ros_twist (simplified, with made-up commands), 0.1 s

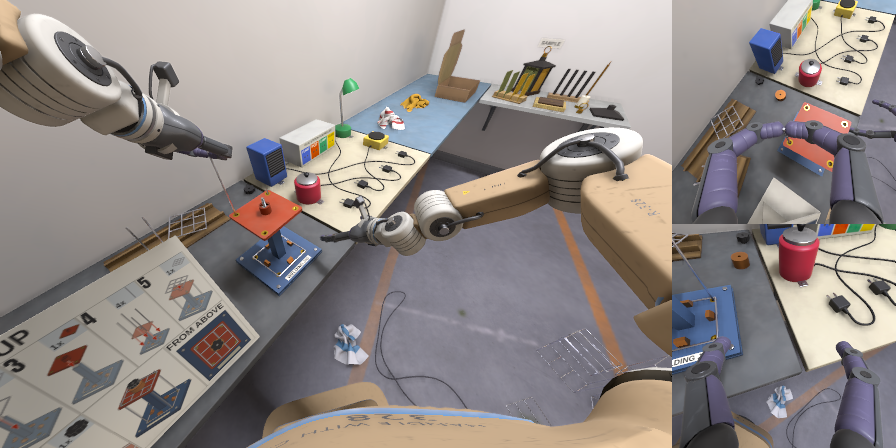R 529 -146 81, 73 29 -61, 37 -93 0, 126, tips 0 -72 146, 0 71 147. L 537 123 340, 68 -20 -71, -33 -94 -5, 0, tips 0 9 130, 0 -8 131. Base. Camera 101 -19 558, 68 -16 -72, -23 -97 0

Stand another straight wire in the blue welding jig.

right_twist: {linear: {x: 0.000, y: 0.000, z: 0.000}, angular: {x: 0.00, y: 0.00, z: 0.00}}
right_gripper: {position: 0.126}
right_thumb: {thumb_x: 0.000, thumb_y: 0.000, thumb_z: 0.000}
right_index: {index_x: 0.000, index_y: 0.000, index_z: 0.000}
left_twist: {linear: {x: 0.002, y: -0.002, z: -0.195}, angular: {x: -0.04, y: -0.02, z: 0.00}}
left_gripper: {position: 0.000}
left_thumb: {thumb_x: 0.000, thumb_y: 0.000, thumb_z: 0.000}
left_index: {index_x: 0.000, index_y: 0.000, index_z: 0.000}
cmd_vel: {linear: {x: 0.000, y: 0.000}, angular: {z: 0.00}}
